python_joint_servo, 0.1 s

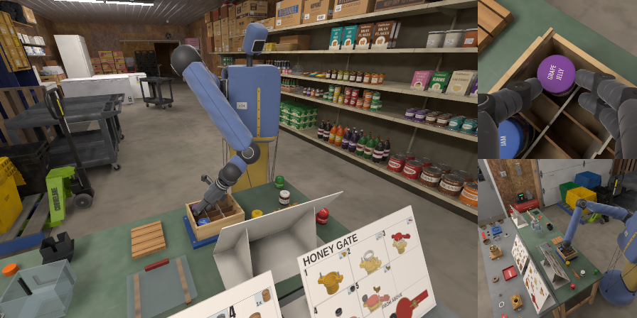R joints 114 4 -146 91 -75 26 9, 765 -230 867, -18 -55 -82, -88 46 -11, 41, tips 0 -29 177, 15 29 179, -15 38 178. Torso joints 657. Base. Camera 1524 -39 1485, -90 -3 -44, -2 100 -2
arm.servo_j([1.982, 0.078, -2.549, 1.587, -1.301, 0.456, 0.155])
arm.gripper.move(0.041)
arm.move_thumb(0.000, -0.029, 0.177)
arm.move_index(0.015, 0.029, 0.179)
arm.move_middle(-0.015, 0.038, 0.178)
torso.move(0.657)
base.move(0.000, 0.000, 0.000)

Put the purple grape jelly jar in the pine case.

arm.servo_j([1.981, 0.077, -2.549, 1.586, -1.301, 0.456, 0.154])
arm.gripper.move(0.042)
arm.move_thumb(0.000, -0.030, 0.177)
arm.move_index(0.015, 0.030, 0.179)
arm.move_middle(-0.015, 0.039, 0.178)
